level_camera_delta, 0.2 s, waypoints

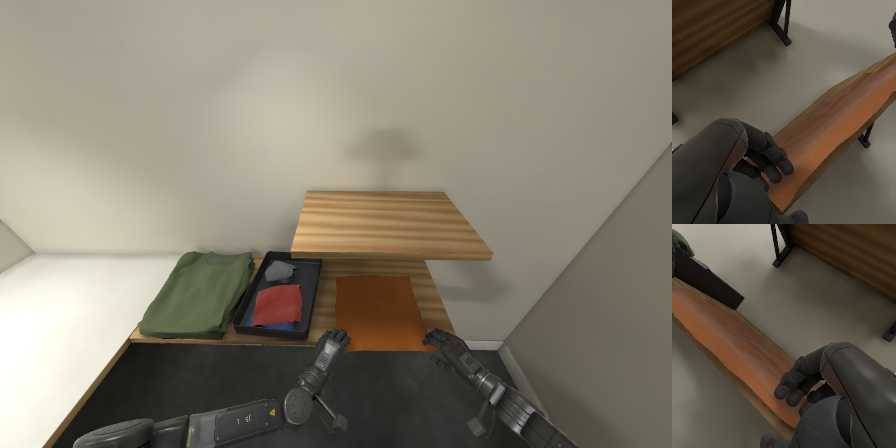R 288 709 334, -32 76 56, -38 -65 66, 34, tips 15 22 124, 21 71 125, 4 72 125, -12 66 122, -28 90 109. L 21 709 339, 32 76 57, -38 65 -66, 35, tips 15 -22 125, 21 -71 125, 4 -71 126, -12 -67 122, -28 -69 109. Base. Head 0 35. Camera 707, 0 58 82, 100 0 0

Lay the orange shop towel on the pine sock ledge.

R499499502501500500493t500502500i500495500m500495500r500494500l500500500 L502499502500500500491t500495500i500504500m500506500r500506500l500505500 B500500500
